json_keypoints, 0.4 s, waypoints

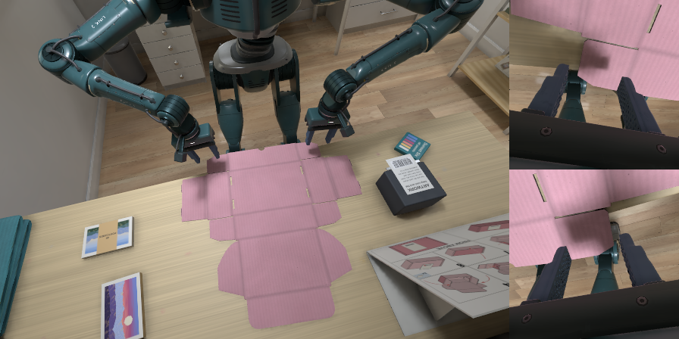R 367 -204 61, 1 16 -99, 0 -99 -16, 55. L 367 150 60, 1 -10 -99, 0 -99 10, 55. Base. Camera 814 -71 697, -51 1 -86, 14 99 -7
{"right": {"points": [365.6, -222.9, 179.3, 367.5, -167.3, 66.7, 367.2, -240.8, 54.9]}, "left": {"points": [365.4, 162.1, 179.1, 366.9, 112.5, 63.7, 366.6, 186.9, 55.9]}, "base": [0.0, 0.0, 0.000]}

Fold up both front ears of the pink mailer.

{"right": {"points": [367.4, -224.8, 132.7, 368.0, -165.4, 22.0, 367.9, -238.5, 7.8]}, "left": {"points": [367.7, 157.0, 131.9, 367.4, 106.9, 16.6, 367.3, 181.3, 8.6]}}
